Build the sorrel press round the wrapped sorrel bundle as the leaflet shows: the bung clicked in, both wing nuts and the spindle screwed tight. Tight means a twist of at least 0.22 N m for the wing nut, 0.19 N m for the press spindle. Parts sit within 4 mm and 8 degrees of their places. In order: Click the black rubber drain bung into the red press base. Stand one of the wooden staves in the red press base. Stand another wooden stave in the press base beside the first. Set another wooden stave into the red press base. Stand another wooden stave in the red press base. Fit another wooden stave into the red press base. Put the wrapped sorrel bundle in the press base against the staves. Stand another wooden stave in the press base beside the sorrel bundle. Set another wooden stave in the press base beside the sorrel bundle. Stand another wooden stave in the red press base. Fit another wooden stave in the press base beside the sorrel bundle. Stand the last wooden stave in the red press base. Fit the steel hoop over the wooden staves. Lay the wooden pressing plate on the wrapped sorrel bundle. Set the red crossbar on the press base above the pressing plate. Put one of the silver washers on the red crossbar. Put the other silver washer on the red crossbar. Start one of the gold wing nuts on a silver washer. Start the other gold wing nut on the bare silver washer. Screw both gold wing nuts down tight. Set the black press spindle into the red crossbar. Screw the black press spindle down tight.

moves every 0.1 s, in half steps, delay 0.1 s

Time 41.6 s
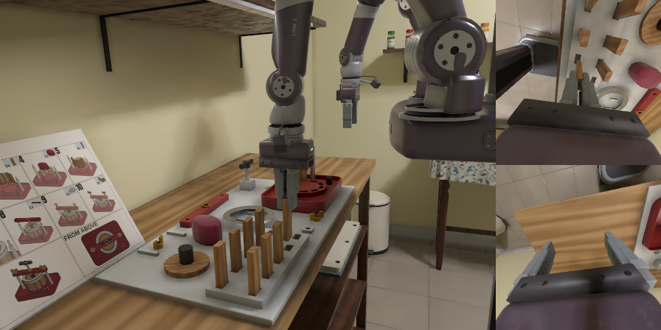C514 R587551588501600500460500408094e602437552 L518565430499600499408500539011e536441428

L489488604503502499500
L492490609
L495490612
L497490613
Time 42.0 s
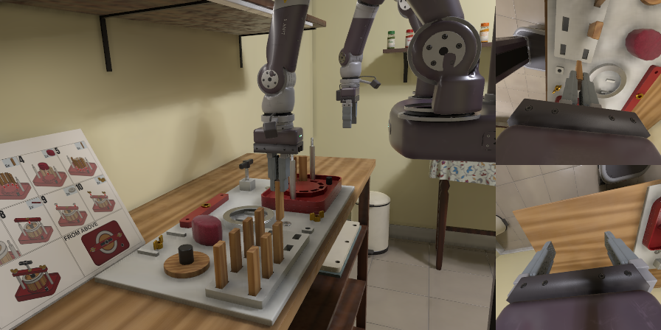C514 R587551589501600500460500408094e602437552 L516563451500600498408500540011e539441441

L497490611
L499490611
L504490611503502499500
L506490609
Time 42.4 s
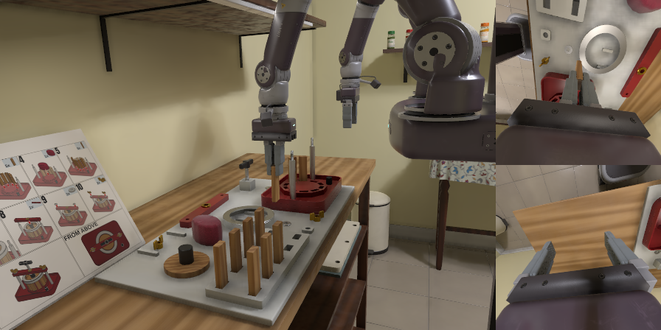C514 R587551589501600500460500408094e602437552 L515561479500600498408500540011e543444457

L512490611
L517490609
L527490604
L534492595
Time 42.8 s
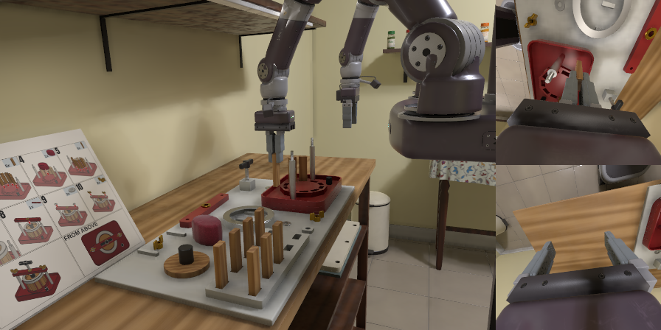C514 R587551589501600500460500408094e602437552 L517559500500600498408501540011e546448466

L534500574504502499500
L529508552
L518518527
L508524509
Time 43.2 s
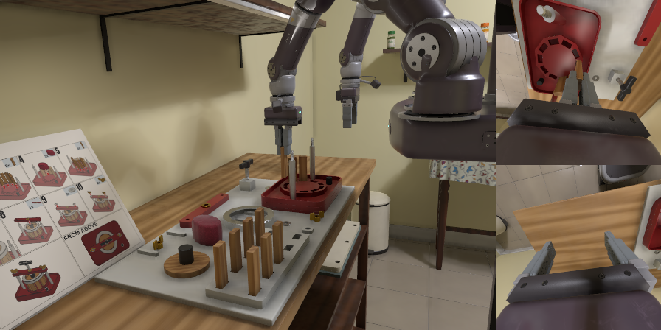C514 R587551589501600500460500408094e602437552 L524559517500600499409500541011e550453475

L501518498
L501506496500500500500
L501500496
hold
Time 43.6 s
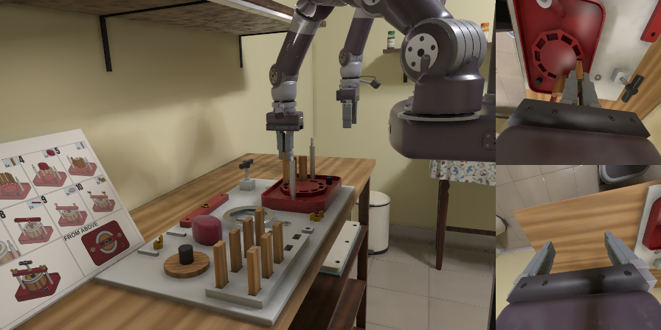C514 R587551589501600500460500408094e602437552 L525563518500600500409500541011e550455476

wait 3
L501500496
L501502496
L501504496
L501506498
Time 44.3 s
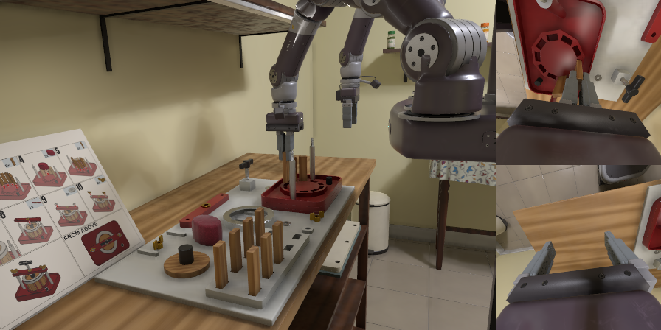C514 R587551589501600499460500408094e602437552 L524563518500600499409500541011e550456477

L501508498
L501508498
L501508496
L501508496
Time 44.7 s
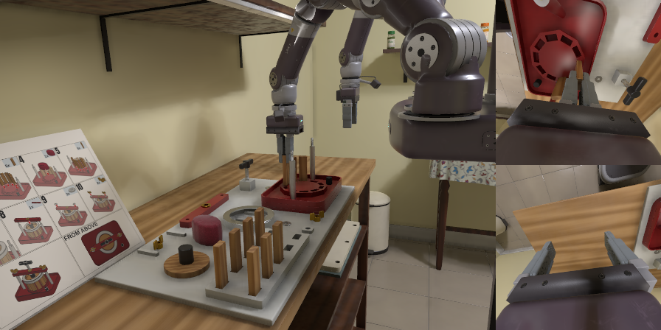C514 R587551589501600499460500408094e602437552 L524565518500600499409500541011e549457477

L501510496
L501510496
L501508496
L501508496
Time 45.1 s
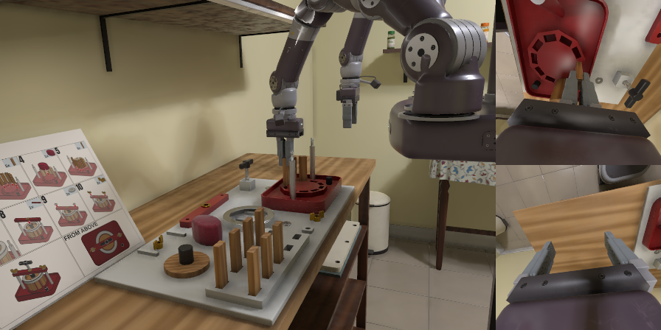C514 R587551589501600499460500408094e602437552 L524568518500600500409500541011e549459478

L501508496
L501510496
L501512496
L501498498
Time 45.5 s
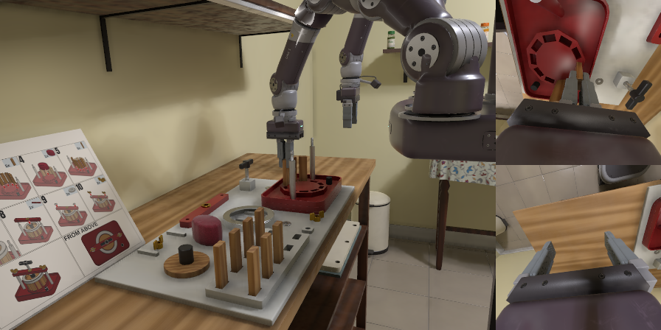C514 R587551589501600500460500408094e602437552 L524568518500600500409500541011e548459478

hold
hold
hold
hold
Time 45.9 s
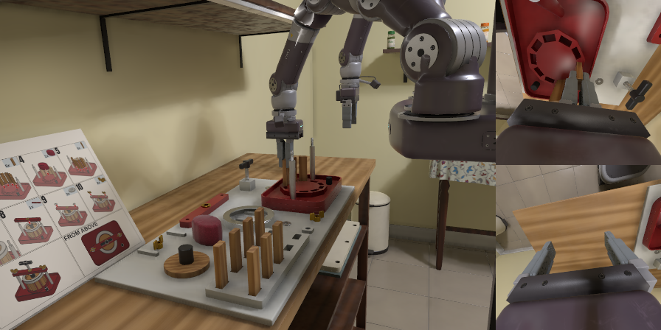C514 R587551589501600499460500408094e602437552 L524568518500600499409501541011e548459478

hold
L501500496500500500511
hold
L501496498
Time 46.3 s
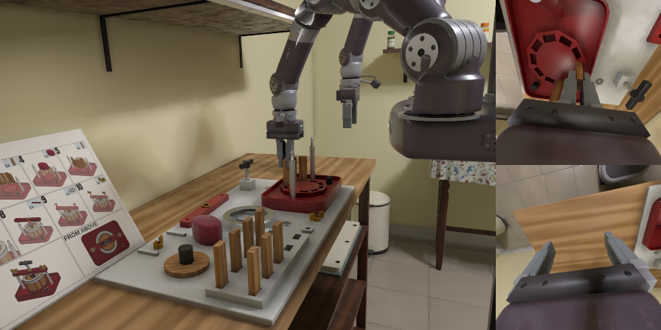C514 R587551589501600499460500408094e602437552 L524568518500600499409500541022e549459478

L501478498
L501458496
L496458488
L487470475
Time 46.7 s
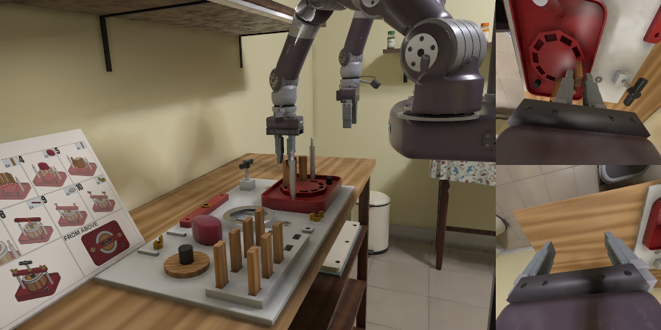C514 R587551589501600499460500408094e602437552 L524564518500600499409500541022e549456477

L474482451
L463490427500500500503
L458496410
L457502400500500500503
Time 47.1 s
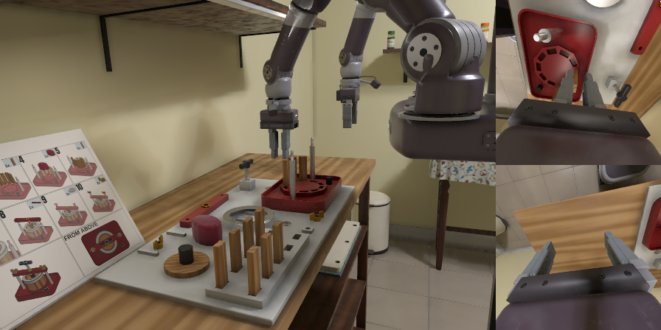C514 R587551589501600499460500408094e602437552 L518560506500600500409500541025e545450468

L459504394
L464506391497500501500
L469506391
L473504390497500501504
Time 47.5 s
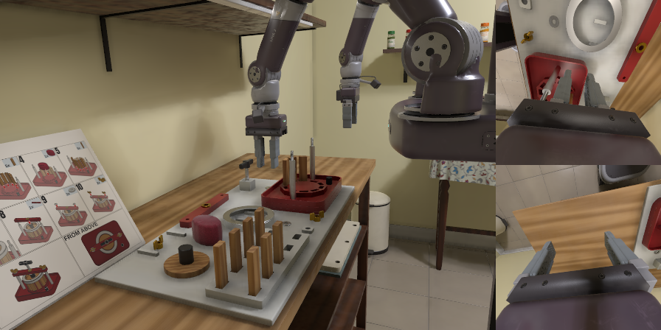C514 R587551589501600499460500408094e603437552 L510561486500600500409500541028e540447459

L478504388
L482506387
L489506385
L494506384
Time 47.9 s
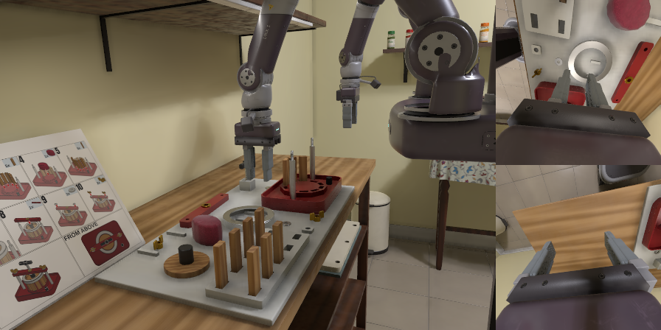C514 R587551589501600499460500408094e603437552 L505562463500600500409500541032e536444446

L496506389
L500506397
L504504417
L507504441
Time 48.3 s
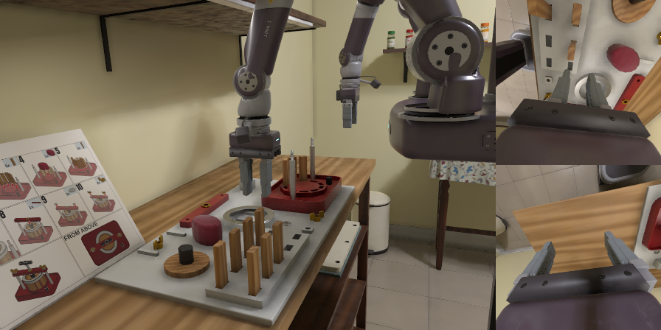C514 R587551589501600499460500408094e603437552 L504563440500600501409500541032e533443432

L504504468
L500504487
hold
hold
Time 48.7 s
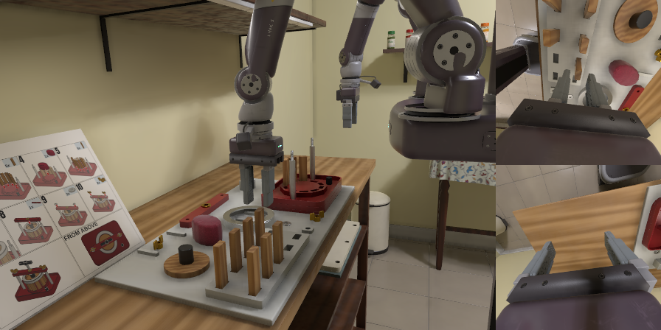C514 R587551589501600500460500408094e602437552 L504564432500600500409500541032e532443427

L503500499
L503500499
hold
hold
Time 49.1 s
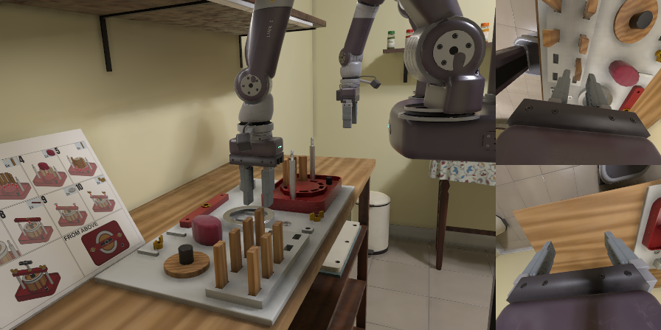C514 R587551589501600500460500408094e602437552 L504565432500600500409500541032e532444428

L503514499500498500500
L506530500500496500500
L504534499500496500500
L503530499
